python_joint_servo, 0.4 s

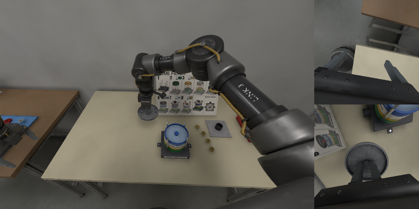R joints 100 2 -119 67 -67 20 -97, 613 -84 1002, 1 0 -100, -96 28 -1, 20. L joints 109 57 -122 96 -73 8 21, 501 470 1012, 0 0 -100, 96 -28 0, 110. Torso joints 819. Base. Camera 130 -19 1519, 70 -17 -69, -24 -97 0
right.servo_j([1.753, 0.031, -2.084, 1.167, -1.163, 0.356, -1.697])
right.gripper.move(0.020)
left.servo_j([1.894, 0.990, -2.132, 1.669, -1.268, 0.143, 0.365])
left.gripper.move(0.110)
torso.move(0.819)
base.move(0.000, 0.000, 0.000)

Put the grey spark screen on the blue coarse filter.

right.servo_j([1.895, 0.255, -1.997, 1.639, -1.211, 0.289, -1.492])
right.gripper.move(0.012)
left.servo_j([1.891, 0.990, -2.132, 1.670, -1.265, 0.141, 0.366])
torso.move(0.820)
